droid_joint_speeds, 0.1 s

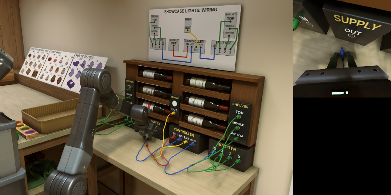R joints -20 37 82 3 30 -4, 672 154 796, 49 20 -85, 37 -93 0, 29. Torso joints 250. Base. Camera -347 -797 1414, 70 66 -26, 69 -72 1

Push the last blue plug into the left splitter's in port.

[0.00, 0.00, 0.00, 0.00, 0.00, 0.00, 1.00, 0.000, 0.000, 0.000, 0.00]
